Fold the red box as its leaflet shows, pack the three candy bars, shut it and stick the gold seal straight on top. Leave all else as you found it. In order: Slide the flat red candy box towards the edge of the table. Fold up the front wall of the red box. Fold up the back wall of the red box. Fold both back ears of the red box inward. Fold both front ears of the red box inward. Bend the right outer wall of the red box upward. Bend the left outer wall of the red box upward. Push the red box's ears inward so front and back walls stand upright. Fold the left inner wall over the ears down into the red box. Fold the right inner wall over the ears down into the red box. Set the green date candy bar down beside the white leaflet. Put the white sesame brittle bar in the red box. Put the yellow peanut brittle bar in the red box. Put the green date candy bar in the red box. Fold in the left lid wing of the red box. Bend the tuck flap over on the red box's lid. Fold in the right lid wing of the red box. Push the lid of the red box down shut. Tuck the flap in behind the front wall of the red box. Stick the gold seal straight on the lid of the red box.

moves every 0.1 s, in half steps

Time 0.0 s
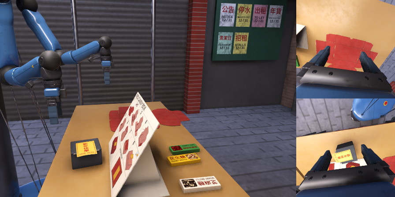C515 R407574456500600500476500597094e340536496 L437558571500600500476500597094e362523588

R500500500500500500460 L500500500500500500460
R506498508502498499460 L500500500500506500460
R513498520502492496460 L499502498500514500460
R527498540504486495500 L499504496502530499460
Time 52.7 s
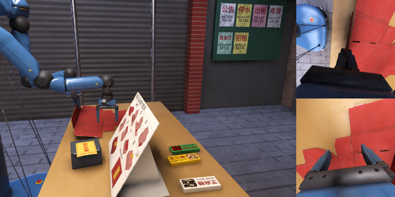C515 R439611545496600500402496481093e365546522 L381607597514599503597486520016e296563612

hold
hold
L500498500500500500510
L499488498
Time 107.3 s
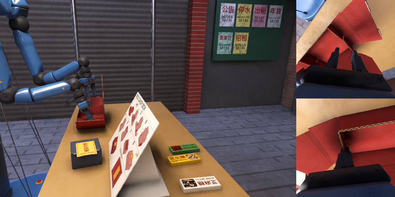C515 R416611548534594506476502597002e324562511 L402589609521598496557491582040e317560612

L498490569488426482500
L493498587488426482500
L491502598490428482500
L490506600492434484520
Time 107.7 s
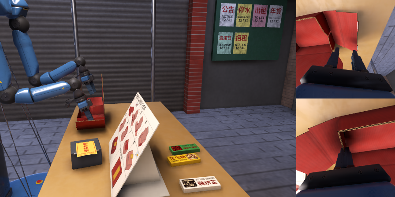C515 R416611548534594506476502597002e324562511 L400588629535594503503495600040e308562614

L489512602491446487500
L485520599493460490500
L485530585498476494500
L487536567501490497500
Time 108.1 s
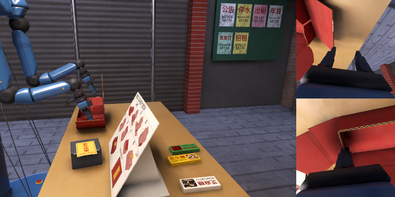C515 R416611548534594506476502597002e324562511 L397593649540591509477500597060e303562616

L492534542
L497528521
L499516510
hold
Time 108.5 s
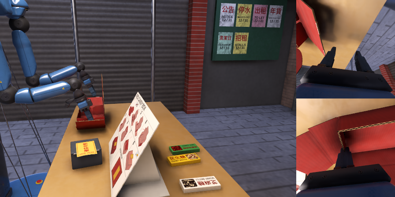C515 R416611548534594506476502597002e324562511 L396597654540591509477500597060e302562616

L502500499500498500500
hold
hold
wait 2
L506502501
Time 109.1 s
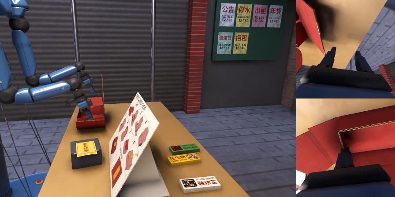C515 R416611548534594506476502597002e324562511 L396597653540591510476500597060e302563616

hold
hold
hold
L513522484500502500500
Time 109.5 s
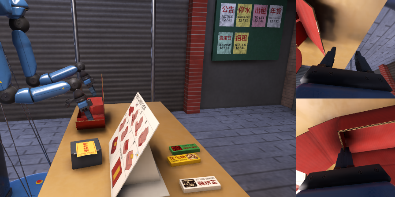C515 R416611548534594506476502597002e324562511 L397598653540591510476500597060e302562616

L525538466500504500500
L523522458
L515496458
L511478459
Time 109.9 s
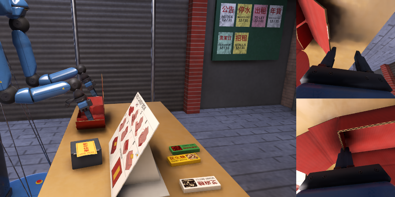C515 R416611548534594506476502597002e324562511 L401600645541591509477500597059e302562615

L510474454
L514472452
L513474451
R502512499498500501500 L513478448
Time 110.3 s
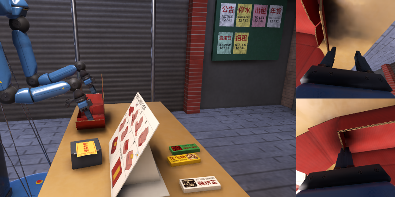C515 R416611548534594506476502597002e324562511 L403593634540591509478500597060e304562614

L514482445
L518486430501502502500
L521492416498502501500
L521504423492504498500
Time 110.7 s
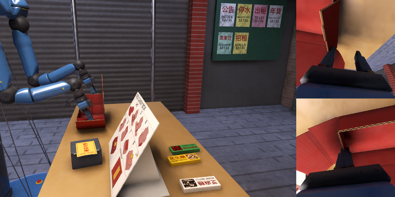C515 R416611548534594506477502597002e324562511 L406590618541591507479502598060e307562613

L518518437483508497500
L516532448478510496500
L515540454475512495497
L513544462475512495500
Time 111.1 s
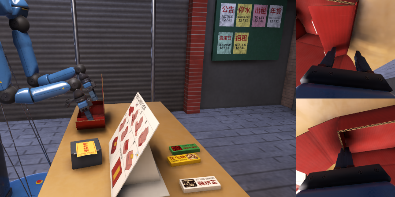C515 R416611548534594506477502597002e324562511 L410598607544589490486518597060e306562612

L510546472477512494491
L506540484481510496500
L503530493486506497483
L502520499496502501500
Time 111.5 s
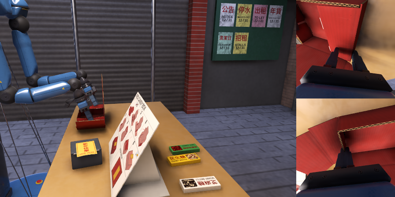C515 R416611548534594506477502597002e324562511 L410605604545586476492531595043e305562613

L500516500506498501491
L498518504515494504500
L496524505521492505496
L496530508526490502500
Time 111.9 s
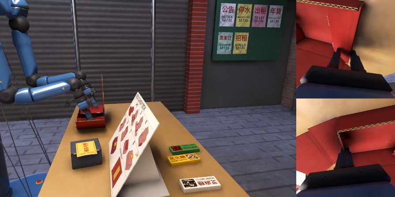C515 R416611548534594506477502597002e324562511 L410608605545589489487519597032e304562612

L497536509527488497500
L506536513528486488500
L513534513529488483500
L512528511519492485500
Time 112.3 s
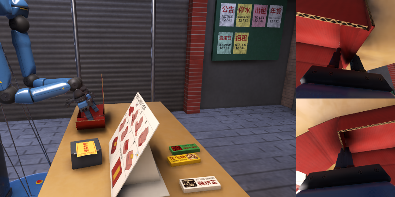C515 R416611548534594506477502597002e324562511 L411614607554584510479501598032e301563611

L508522509508496490477
L504514509
hold
L500508507503500501500
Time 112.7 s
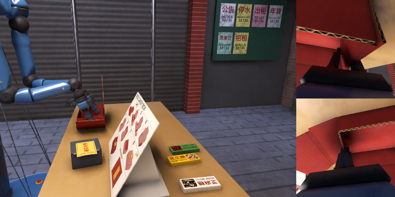C515 R416611548534594507477502597002e324562511 L412616607557582511478501598031e300563611

hold
R500512500
hold
L500508507513498505500
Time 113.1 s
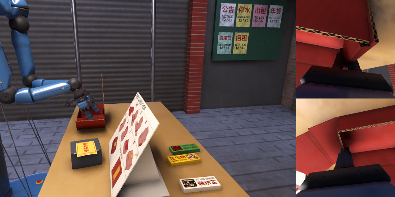C515 R416611548534594506477502597002e324562511 L412616608557581510479503598017e299563611

L501508509519498507500
L501508509522500507500
L501510509523500506493
L500516507521498505500
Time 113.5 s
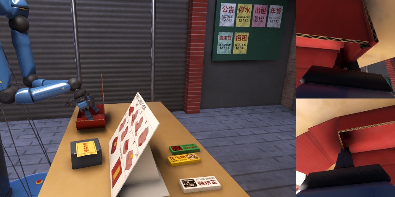C515 R416611548534594506477502597002e324562511 L411616609555581520479491597015e300563611

L502522506513498505500
L502530506
L502538506
L500542507
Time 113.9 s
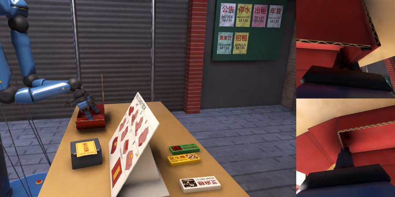C515 R416611548534594506477502597002e324562511 L411616609556581520478490597017e301562611

L500546507
L498546508
L498544508
hold
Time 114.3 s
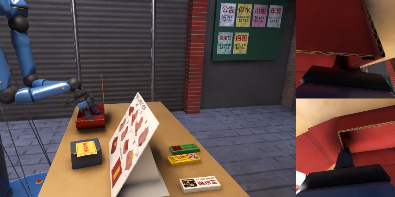C515 R416611548534594506477502597002e324562511 L412618609555581520479491597016e301563611

L498542508508498504510
L499542506505500504503
L501540504502500503500
L499540503498500501500
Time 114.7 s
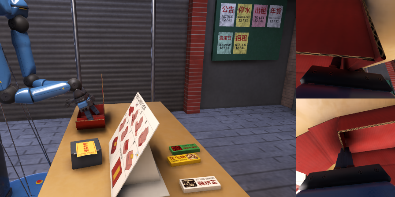C515 R416611548534594506477502597002e324562511 L411619609554582518479493598026e302563611

L503536501495498496500
L504536502497498495500
L504536502498498494500
L505534504497498492500
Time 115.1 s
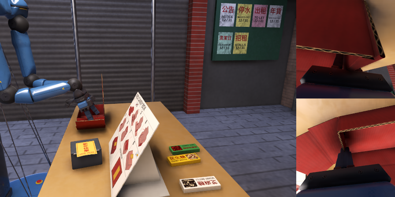C515 R416611548534594506477502597002e324562511 L411619608553584512479499598019e302563611

L505534504497498492500
hold
hold
R502508499498500501524 L504522507503498493481
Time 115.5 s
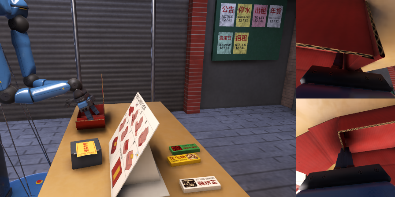C515 R416611548534594507477502597002e324562511 L411619608553584511479501598019e302563611

R502504499 L504510507
R502500499 L506508506
R500498500
R501496502
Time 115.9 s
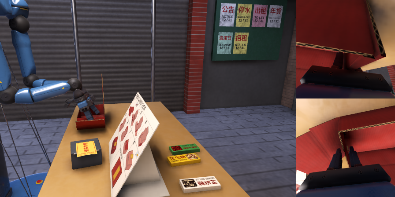C515 R416611548534594506477502597026e324563511 L412618608555583512479500598019e301563611

R501496502
R502486503
R503470505
R505446504
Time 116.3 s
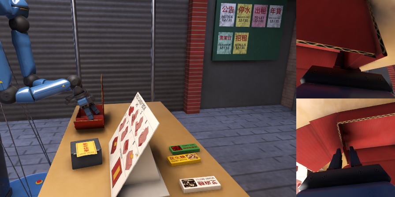C515 R416606549534594506477502597026e324562511 L412618608555583512479500598013e301563611

R506428501502500499514
R512424485502500496500
R520432465502502496500
R530454437502502496500 L501514504502498496500
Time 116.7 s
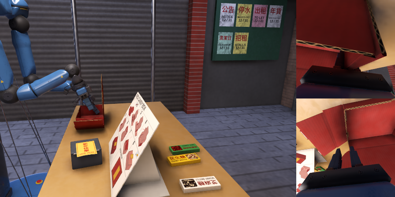C515 R419589543537593508477501597035e327562511 L412618608555583511479500598013e301563611

R537476412502502496500
R542494397
R543506392501500497520
R537518393501500497500
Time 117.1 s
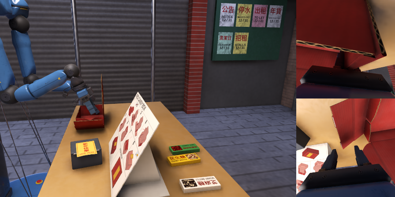C515 R427588520539592509477500597060e329562508 L412618608555583512479500598013e301563611

R531526399502502499500
R525534418
R518540437
R511538463
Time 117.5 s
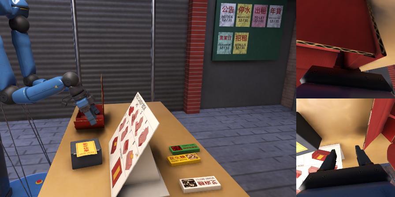C515 R432596503539591510478499598060e332561505 L412618608555583512479500598013e301563611

R505530482499500498500
R503516493
R502506499
hold
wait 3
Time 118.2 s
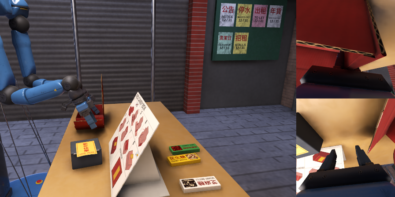C515 R432599502540591509478500598060e331561505 L412618608555583512479500598013e301563611

R504502502
hold
hold
hold
R492516520500502500500
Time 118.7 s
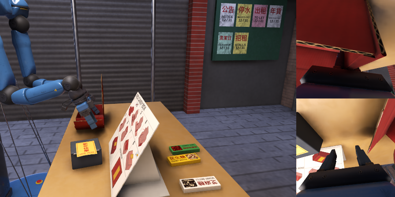C515 R432599502540591509478500598060e331561505 L412618608555583512479500598013e301563611

R481530539500504500500
R481518547
R489494544
R493476543
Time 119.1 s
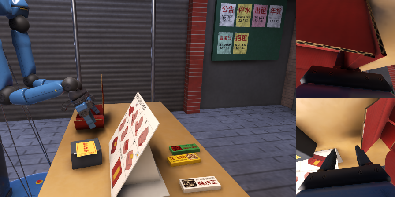C515 R429601510541591508480500598059e327562506 L412618608555583512479500598013e301563611

R491472547
R490474553
R492472553
R491476554
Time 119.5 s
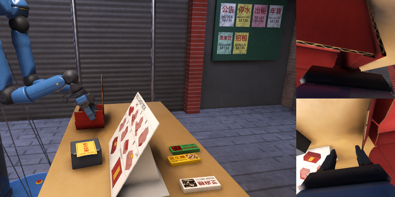C515 R426594521540591509480500598060e326562508 L412618608555583512479500598013e301563611

R490480557
R489484573
R486490584501500502500
R489504577508496502500
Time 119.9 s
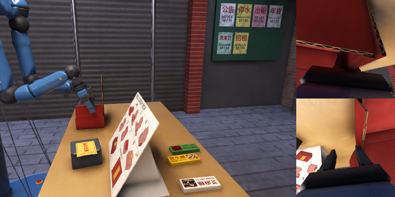C515 R423590536540591509480499598060e327562510 L412618608555583512479500598013e301563611

R493516565517492503500
R494532555521490505500
R495542547523488506496
R497546538526488507500
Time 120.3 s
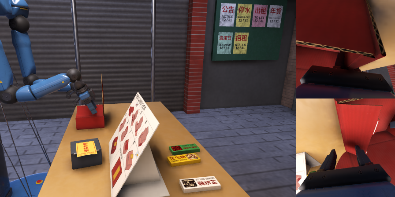C515 R421596549536590524474485595059e327562510 L412618608555583512479500598013e301563611

R498546530525488505490
R500540517519490504500
R501532504514494503492
R500522500504498502500
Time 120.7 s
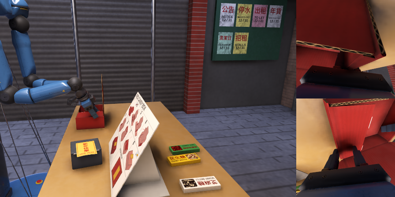C515 R421604553532586540468470590042e326562509 L412618608555583512479500598013e301563611

R499518498493502500492
R501518494484506498500
R498524494479510497496
R498530489476512490500
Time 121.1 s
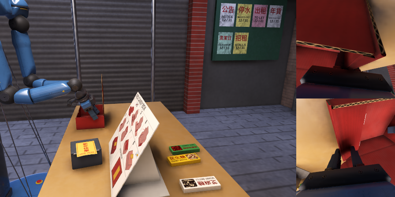C515 R421607552535589531472479593032e325562510 L412618608555583512479500598013e301563611

R501534487477512484500
R510536491478512478500
R518534495480512475500
R517528496490508478500
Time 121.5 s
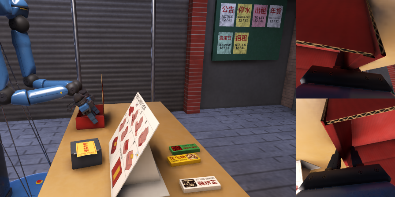C515 R422613551551585514479497598032e320563509 L412618608555583512479500598013e301563611

R511524495497504485477
R506516494
R504512492497500499500
hold
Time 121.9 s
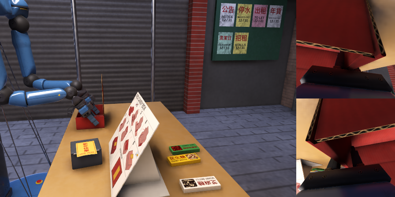C515 R423616551557581513480498598033e319563508 L412618608555583511479500598013e301563611

hold
hold
hold
R503508491486502500500
